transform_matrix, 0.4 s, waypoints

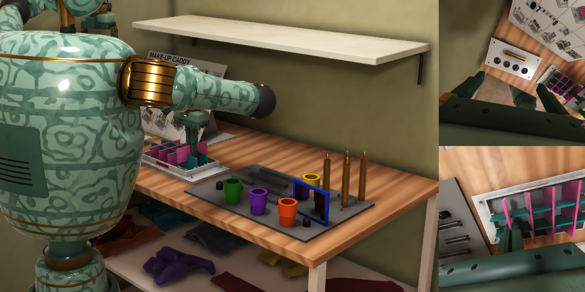R 445 -114 75, 0 0 -100, 31 95 0, 3. L 575 313 320, 0 0 -100, 0 -100 0, 110. Base. Camera -1055 -1008 685, 83 44 -33, 47 -88 -1
right matrix: -0.950 0.314 -0.004 0.445 0.314 0.950 -0.004 -0.114 0.003 -0.005 -1.000 0.075; gripper: 0.003
left matrix: 1.000 0.001 -0.002 0.575 0.001 -1.000 0.000 0.313 -0.002 0.000 -1.000 0.320; gripper: 0.110
base: 0.000 0.000 0.000

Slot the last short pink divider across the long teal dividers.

right matrix: -0.949 0.314 -0.004 0.445 0.314 0.949 -0.003 -0.115 0.003 -0.004 -1.000 0.065; gripper: 0.000
left matrix: 1.000 0.001 -0.002 0.575 0.001 -1.000 0.000 0.312 -0.002 0.000 -1.000 0.320
